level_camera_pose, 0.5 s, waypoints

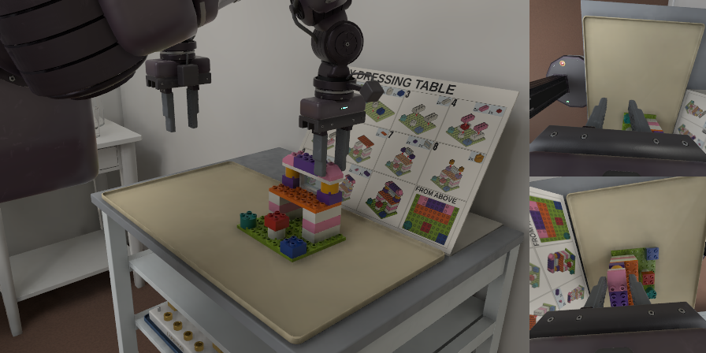R 115 282 800, 0 100 0, -79 0 -61, 38. L -157 236 910, 0 100 0, 79 0 61, 37. Base. Camera 422, 0 35 94, 100 0 0
R529571450500600500421500439038 L461559478500600500579500561037 B500500500

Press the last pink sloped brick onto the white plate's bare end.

R529561435500600500421500439038
